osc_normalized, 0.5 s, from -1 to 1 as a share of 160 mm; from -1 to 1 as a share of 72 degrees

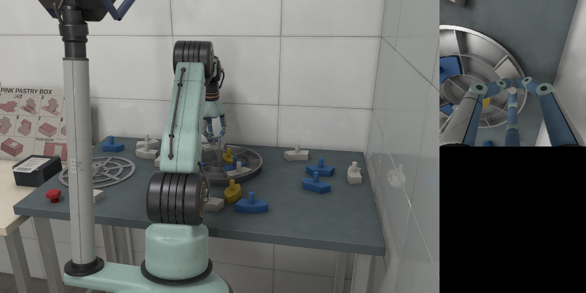R 567 76 63, 1 -1 -100, 87 -49 2, 9, tips 0 -12 146, 10 6 146, -13 7 146. Base. Camera -802 -294 600, 90 23 -37, 23 -97 -2

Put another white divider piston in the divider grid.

[-0.005, 0.001, -0.036, 0.000, 0.000, 0.007, 1.00, 0.006, -0.024, 0.015, 0.033, 0.013, 0.021, -0.046, 0.029, 0.033, 0.000, 0.000, 0.000]
